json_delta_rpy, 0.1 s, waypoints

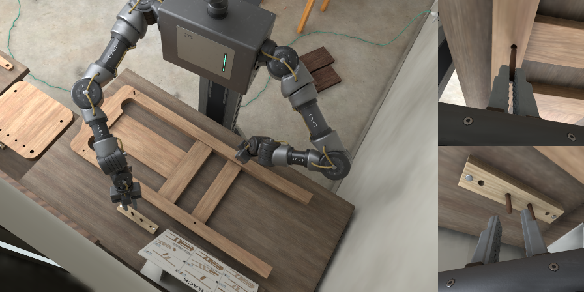R 644 -57 97, 27 21 -94, -61 79 0, 26. L 238 237 97, -8 -34 -94, 98 -21 0, 7. Base. Camera 881 326 1551, -40 -11 -91, -43 90 7

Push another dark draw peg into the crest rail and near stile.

{"right": {"position": {"x": 8.8, "y": 4.7, "z": -29.8}, "rotation": {"roll": 0.1, "pitch": -0.3, "yaw": 0.1}}, "left": {"position": {"x": -0.2, "y": -0.3, "z": -11.1}, "rotation": {"roll": 0.2, "pitch": -0.4, "yaw": -0.2}, "grip": 0.00}, "base": {"forward": 0.2, "left": 0.0, "turn_left": 0.0}}
